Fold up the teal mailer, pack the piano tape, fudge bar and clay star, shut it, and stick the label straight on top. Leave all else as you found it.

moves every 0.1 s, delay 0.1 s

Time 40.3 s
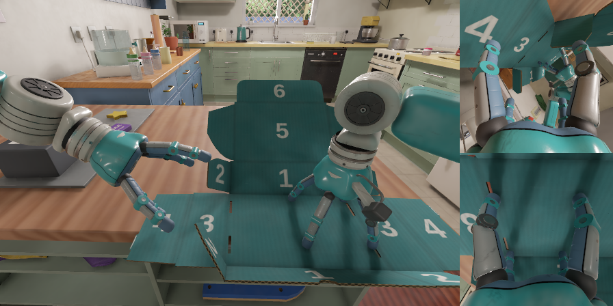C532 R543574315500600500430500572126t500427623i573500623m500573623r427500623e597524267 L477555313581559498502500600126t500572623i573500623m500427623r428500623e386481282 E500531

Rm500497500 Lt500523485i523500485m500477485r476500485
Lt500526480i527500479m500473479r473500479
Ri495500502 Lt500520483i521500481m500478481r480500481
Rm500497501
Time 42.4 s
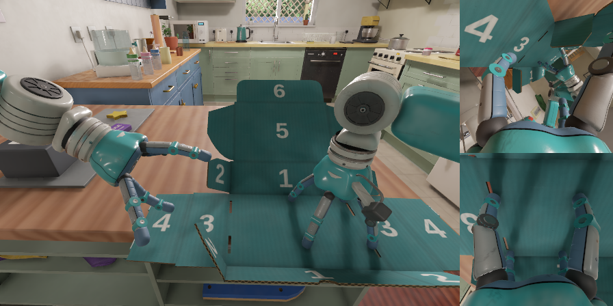C532 R543573315500600500430500572126t500427623i573500623m500573623r427500624e597524267 L477555313581559498502500600126t500605599i547500628m500396600r427500623e386481282 E500531

Li483500497
L501500500i483500496
Rr505500501 Li485500496
Li489500497
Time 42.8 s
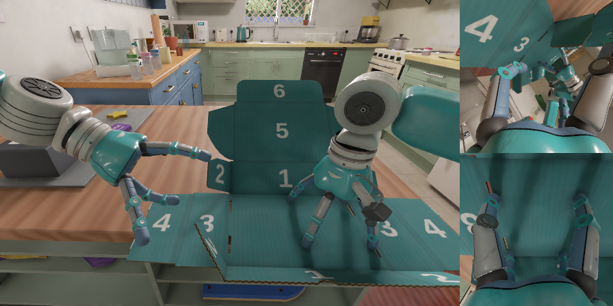C532 R543573315500600501430500572126t500427623i573500623m500572623r427500624e597524267 L477555313581559498502500600126t500605599i526500626m500396600r427500623e386481282 E500531

Rt500505502
hold
Rm500498500 L500500501499501501500
R500510498 L502505505497506503500i499500500
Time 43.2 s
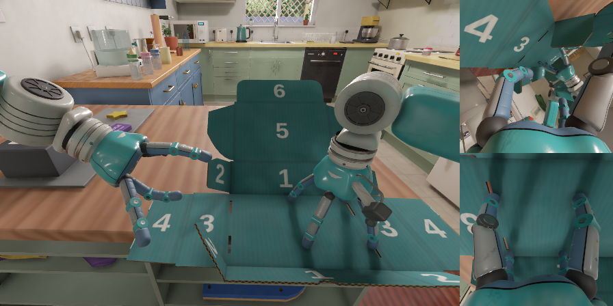C532 R543573315500600500430500572126t500427623i573500623m500573623r427500623e597524267 L477555313581559498502500600126t500605599i516500623m500396600r427500623e386481282 E500531

R500511498 L504510510494510505500
Rm500498501 L506511512493512506500
L505511512492512507500
L505512512492512507500
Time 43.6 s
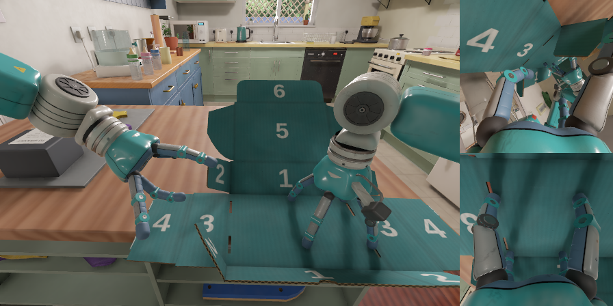C531 R543574316500600500430500572126t500427623i573500623m500573623r427500623e597524267 L479559316576563484515508599126t500605599i515500623m500396600r427500623e395482287 E500531

L505512512493512506500
L505512511493512506500
Rr505500503 L505511511493511506500
L504510510494510506500
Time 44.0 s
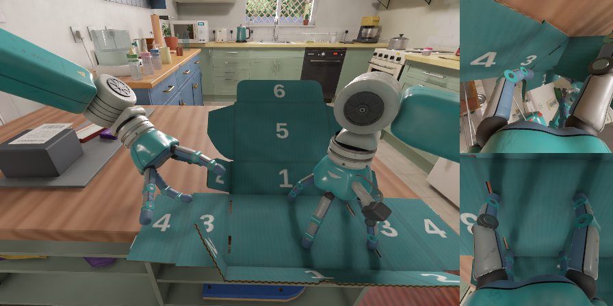C531 R543574315500600500430500572126t500427623i573500623m500573623r427500623e597524267 L481565321563567461533523592126t500605599i515500623m500396600r427500623e417489292 E500531

L503509509496508505500
L504507507497507504500
Rm500498502 L516504503499505502500
Rt500506503 L529501499504504501500
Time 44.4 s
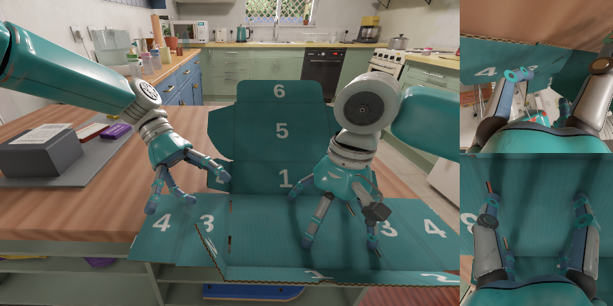C531 R543574316500600500430500572126t500427623i573500623m500573623r427500624e597524267 L482568323554568450541530586126t500605599i515500623m500396600r427500623e431496291 E500531

L522500496508503500500
L507499494510502499500
Rt500506502 L498498493511502498500
L498498492512502497500e472476506
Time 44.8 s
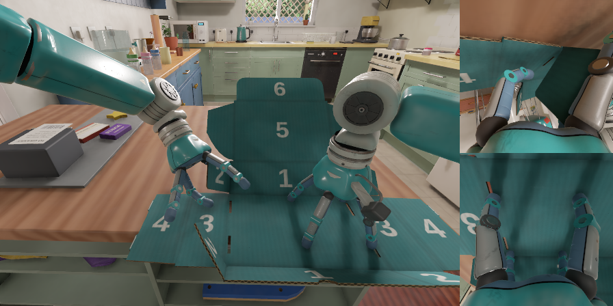C532 R543573315500600500430500572126t500427624i573500623m500573624r427500624e597524267 L490569321552573456546520587126t500605599i515500623m500396600r427500623e429491293 E500531

Rm500497500r505500501 L499497489511501493500
Rt500505502 L501497485509499488500
L504498482509496485500
L508499480510492484500
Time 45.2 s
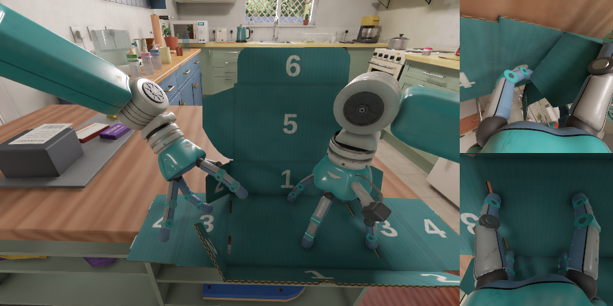C532 R543574315500600500430500572126t500427623i573500623m500573623r427500623e597524267 L490569317559573466547504588126t500605599i515500623m500396600r427500623e419486293 E500531

L515500485509484487500
L522503491507477490500
Rt500505501 L524502496505476493500
Rr505500502 L521500498503478495500
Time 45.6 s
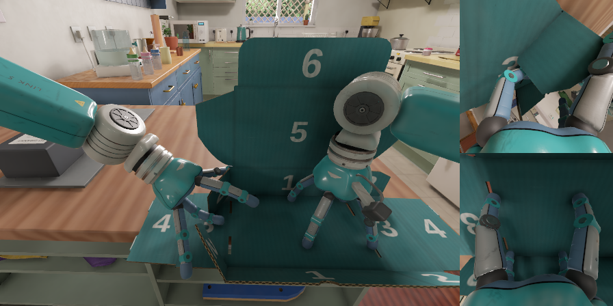C532 R543574315500600500430500572126t500427623i573500623m500573623r427500623e597524267 L496570311577564490524485596126t500605599i515500623m500396600r427500623e406491289 E500531

L515497500497487497500
Rt500505502 L509493502492496499500
L508491504488499499500m500499499
L508490503487500499500
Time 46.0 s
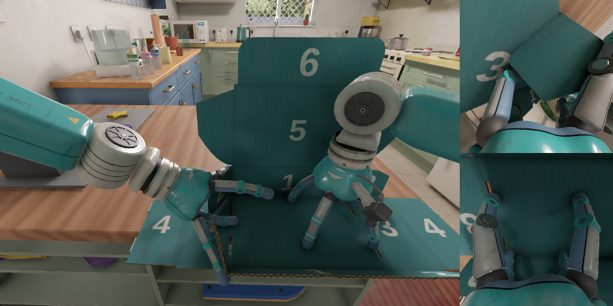C532 R543574315500600500430500571126t500427623i573500623m500573623r427500623e598524267 L501569313580560505503489599126t500605599i515500623m500396600r427500623e406492288 E500531

Rm500497502 L507492500490500499500
L507495499
hold
hold
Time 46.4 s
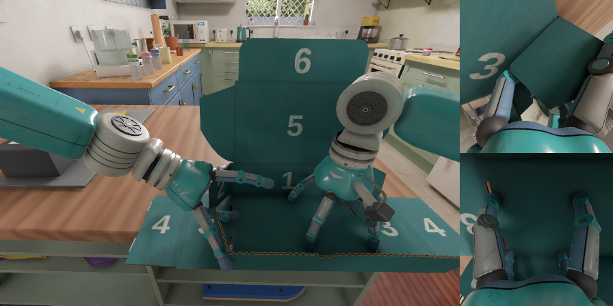C531 R543573315499600500429499571126t500427623i573500623m500573623r427500623e598524267 L501567313581559500503496600126t500605599i515500623m500396600r427500623e406492289 E500531

Lt500496505i508500500m500504504
Lt500486514i507500499m500510510
Li508500500
Ri494500502 Lt499489510i510500500m499507507
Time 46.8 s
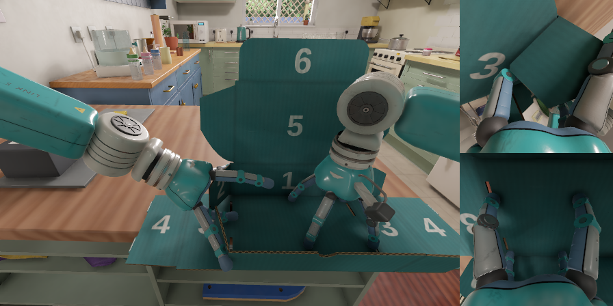C531 R543573315499600500429499571126t500427623i573500623m500573623r427500623e598524267 L501567313581559500503496600126t500602602i519500623m500398603r427500623e406492289 E500531

Lt499495505i511500501m499505505
Rt500506502m500497501r504500503 Lt500494505i511500501
L510498499496499500500i512500500
Li511500500
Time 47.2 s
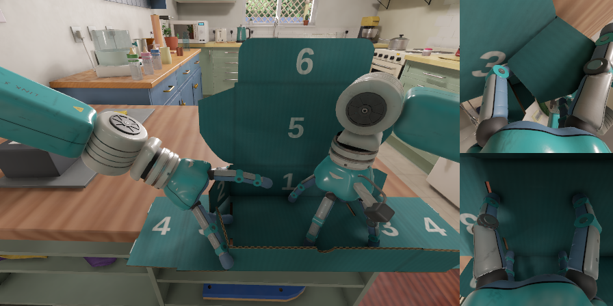C531 R543574315500600501429499571126t500427623i573500623m500573623r427500623e598524267 L500567313581559500503496600126t500597607i531500623m500401606r427500623e406492289 E500531

Rr505500502
Li511500500
Rr505500501 Li514500500
Ri494500503 Li515500500
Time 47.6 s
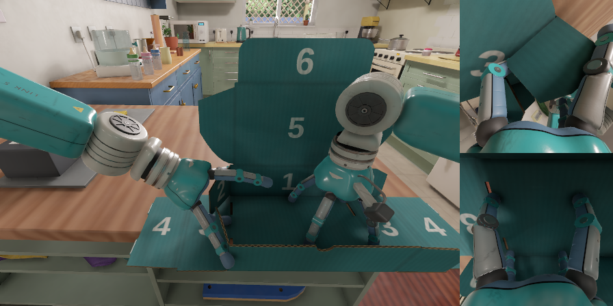C531 R543574315500600501429500571126t500427623i573500623m500573623r427500624e598524267 L500567314581558500502496600126t500595609i535500623m500401606r427500623e406492289 E500531

Rr505500501 Li516500500
L507499499i517500500
L505499499
L504499499
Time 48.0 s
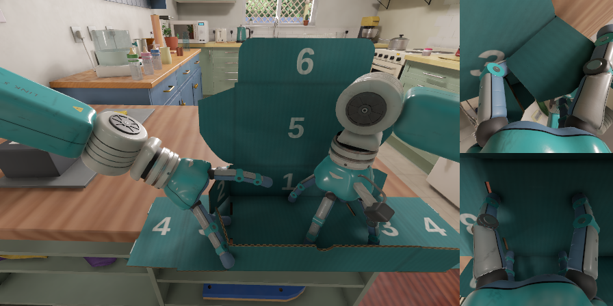C531 R543574315500600500429500571126t500427623i573500623m500573623r427500623e598524267 L500567314581558500502496600126t500595610i537500623m500402606r427500623e405492288 E500531

Rt500506503 L503499499496499501500
Ri494500502m500498501 L501499499
Rt500507503 L500499499i503500500
L499499499t500495504i504500500
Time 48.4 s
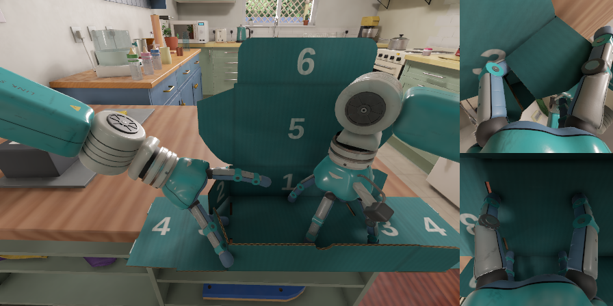C531 R543574315500600500429500571126t500427623i573500623m500573623r427500623e597524267 L500566313581559500502496600126t500593611i539500623m500403608r427500623e405491288 E500531

Rt500506502 L498499500t500492505i505500500m500503503
L498500500497498500500t500491505i507500499m500504503
Lt500492505i507500499m499505504
Ri494500502r506500502 Lt499493504i507500499m499506505
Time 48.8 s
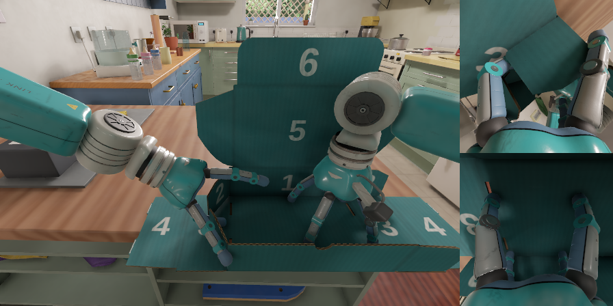C531 R543574315500600500429500571126t500427623i573500623m500573623r427500623e597524267 L499566313581559500501498600126t500586615i541500623m500406610r427500623e404491288 E500531

Lt499493504i508500500m499507506
hold
hold
Rt500505502 L500504501i499500501
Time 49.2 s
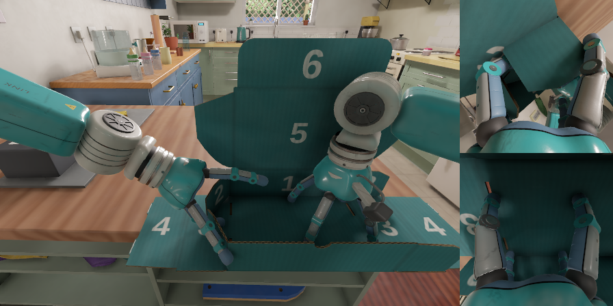C531 R543574315500600500429500571126t500427623i573500623m500573623r427500623e597524267 L498566313581559500501498600126t500584617i542500623m500407612r427500623e404491288 E500531

R501509499 L500508501i498500501m500507505
R504497499500502503500
R510485498500502508500 L501506500i503500501m500508506
R525478497501502518500i499500500m500499500r504500502 Li508500501
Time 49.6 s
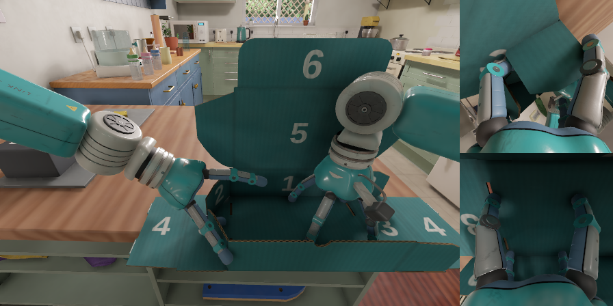C532 R544572315497600500430498571126t500430625i569500625m500572624r430500624e601524265 L498567313581559500501499600126t500582618i536500623m500408612r427500623e404491288 E500531

R539477495501502527500t500498499i504500499m500501500r497500500 Li514500501m500509506
R546479494501501532500t500496498i505500498m500502499r495500498
R546480495501500533500
R546481496501500532500r498500499 L501505499
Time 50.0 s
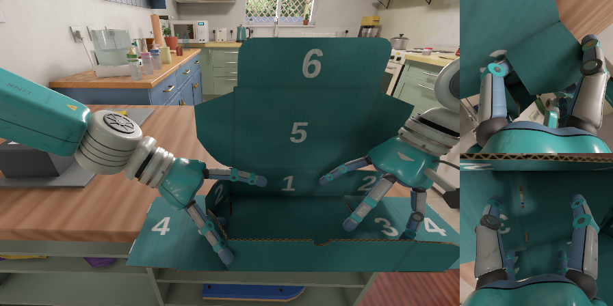C532 R560563313458591501437470572126t500429624i572500624m500572623r429500624e620523247 L498567313580559500501500600126t500582618i537500624m500409613r427500623e404491288 E500531

R542482497501500530500 Li505500499
R526489498500500519500 Li508500498m500508505
R509496499500500507500 Li509500498m500509506
R500499500 Li512500499
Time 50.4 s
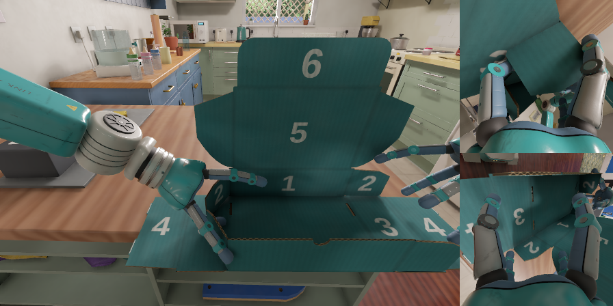C532 R573556312430571502451450572126t500428623i573500623m500573623r427500623e624523240 L498567313580559500501499600126t500582618i536500623m500409613r427500623e404491288 E500531

Li516500500
Li517500501
Lm500510506
hold
R500500500
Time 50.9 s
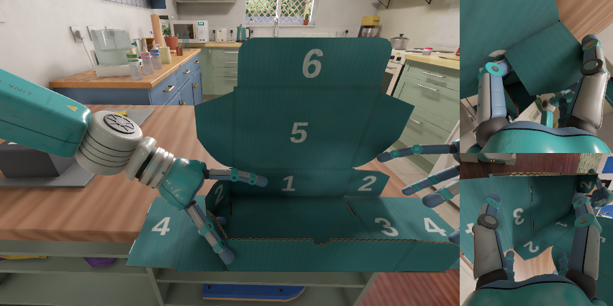C532 R574556312429571502452449572126t500428623i573500623m500573623r427500623e624523239 L498567313581559500501499600126t500583618i537500622m500410613r427500623e404491288 E500531

hold
hold
hold
R498500479500499500500
